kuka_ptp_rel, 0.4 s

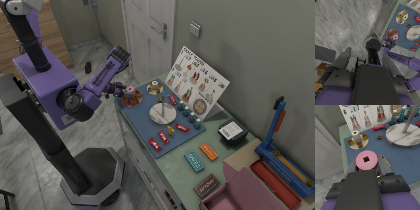R joints 111 -11 41 116 21 110 -55, 442 -67 89, 80 -37 -47, -42 -91 0, 56. L joints 157 34 55 78 15 -144 93, 443 226 543, 0 0 -100, 0 -100 0, 94. Torso joints 790. Base. Camera -56 -882 1056, 43 48 -76, 74 -67 0

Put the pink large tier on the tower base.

R: PTP_REL {A1 6.54, A2 3.92, A3 4.72, A4 3.29, A5 5.58, A6 2.19, A7 -3.68}
R: GRIP(46.2)
L: PTP_REL {A1 0.19, A2 0.09, A3 0.00, A4 0.25, A5 0.04, A6 0.04, A7 0.11}
